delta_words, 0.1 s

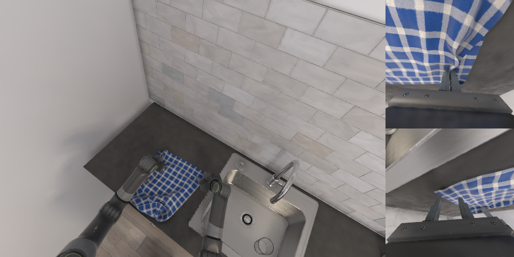R 110 1053 397, -35 73 58, -85 0 -52, 43. L -128 1070 478, 16 88 44, -87 -8 49, 2. Camera 1267, 5 83 56, 100 -6 0

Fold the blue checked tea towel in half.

R left 4 down 17 away 10 L right 0 close 1
